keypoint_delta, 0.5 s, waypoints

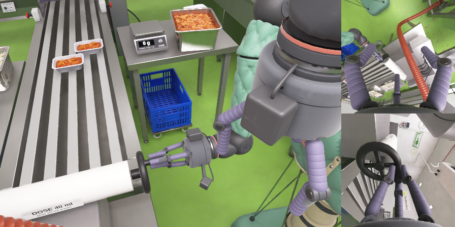R -59 547 390, -97 0 -26, 17 -76 -63, 16. L 112 255 175, 0 100 0, 17 0 -99, 102. Camera 1641, -2 69 72, 100 3 0

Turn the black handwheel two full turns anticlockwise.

R507573465502495493500506503 L499501497500500500500500500
